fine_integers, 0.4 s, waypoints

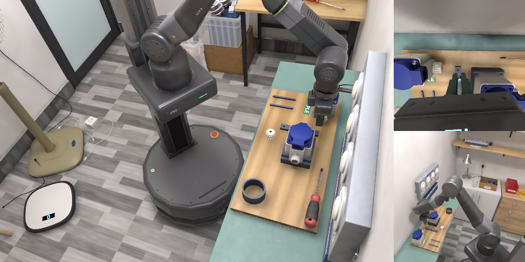R 541 271 895, 0 0 -100, 68 -73 0, 8. Base. Camera 1000 -320 1750, -60 23 -77, 52 84 -15
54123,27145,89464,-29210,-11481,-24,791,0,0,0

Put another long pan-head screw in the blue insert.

57206,22244,97079,-30632,-6845,-24,1,-5,5,0
